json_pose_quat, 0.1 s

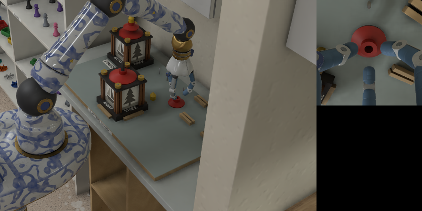R 576 -10 69, 0 0 -100, -2 -100 0, 35, tips 0 -25 146, 22 12 147, -22 13 147. Base. Camera -397 -1144 1173, 49 62 -62, 81 -58 5
{"arm": {"position": [0.576, -0.010, 0.069], "rotation": [0.002, 1.000, -0.008, -0.002], "gripper": 0.035, "thumb": [0.000, -0.025, 0.146], "index": [0.022, 0.012, 0.147], "middle": [-0.022, 0.013, 0.147]}, "base": [0.000, 0.000, 0.000]}

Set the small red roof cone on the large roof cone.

{"arm": {"position": [0.576, -0.011, 0.066], "rotation": [0.001, 1.000, -0.008, 0.001], "index": [0.023, 0.012, 0.147], "middle": [-0.023, 0.013, 0.147]}}
